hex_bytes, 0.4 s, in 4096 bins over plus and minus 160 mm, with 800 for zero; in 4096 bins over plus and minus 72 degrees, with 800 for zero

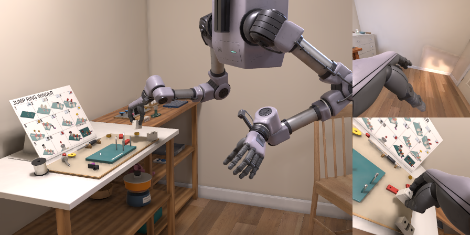R -194 506 1982, 2 99 17, -89 -6 45, 14, tips 15 33 124, 22 62 125, 5 62 125, -11 40 59, -27 38 54. L 157 455 1235, -70 69 -18, -8 17 98, 96, tips 15 12 123, 26 -105 124, 5 -106 125, -16 -106 122, -40 -102 103. Base. Camera 619, 0 24 97, 100 2 0

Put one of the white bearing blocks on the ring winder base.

AFF8086606828944D7FE98008008008008008008008008008008067F47FE80C7ED800800800800800800000800800800800800800800800800800800800800800800800800800
